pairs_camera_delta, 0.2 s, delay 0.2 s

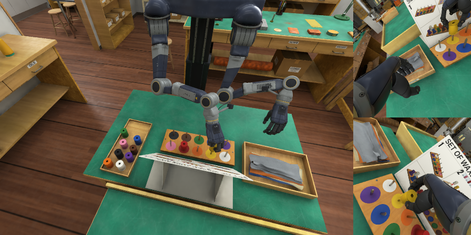R 192 137 817, -2 64 77, 29 74 -61, 30, tips 15 23 125, 24 68 126, 6 69 125, -10 42 56, -22 42 51. L 468 48 851, -12 61 78, 22 -75 62, 47, tips 15 -16 124, 21 -78 125, 4 -78 125, -13 -78 122, -28 -80 109. Base. Camera 836, 0 -64 -77

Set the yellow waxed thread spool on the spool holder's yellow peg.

R: position x=+0 y=+11 z=+14 grip=-15 thumb thumb_x=+1 thumb_y=+12 thumb_z=-2 index index_x=-1 index_y=-7 index_z=-1 middle middle_x=+0 middle_y=-6 middle_z=-2 ring ring_x=-1 ring_y=+0 ring_z=+0 little little_x=+0 little_y=+0 little_z=+0 | L: position x=+0 y=+0 z=+0 grip=-1 thumb thumb_x=+0 thumb_y=+0 thumb_z=+0 index index_x=+0 index_y=+0 index_z=+0 ring ring_x=+0 ring_y=+0 ring_z=+0 little little_x=+0 little_y=+0 little_z=+0 | base forward=+0 left=+0 turn_left=+0.0
